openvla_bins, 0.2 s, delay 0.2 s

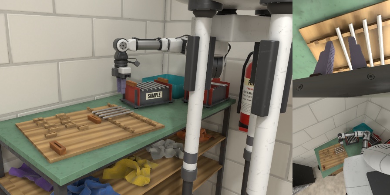R -125 -35 1277, -2 97 26, 59 22 -78, 26. Base. Camera 413, 2 -97 -26

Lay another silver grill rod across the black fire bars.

126 131 128 128 127 128 60 128 128 128
